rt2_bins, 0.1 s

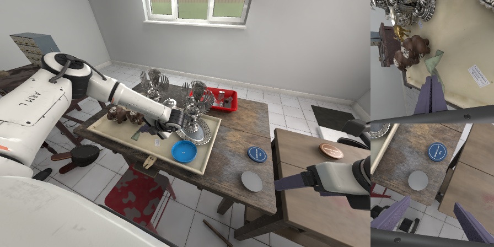R 390 -214 166, 25 7 -97, 26 -97 0, 106. L 471 393 79, 11 78 -61, 2 -62 -79, 2. Camera 146 31 541, 67 28 -69, 38 -92 0

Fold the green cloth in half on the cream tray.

0 128 128 128 128 128 128 43 129 126 125 115 130 125 254
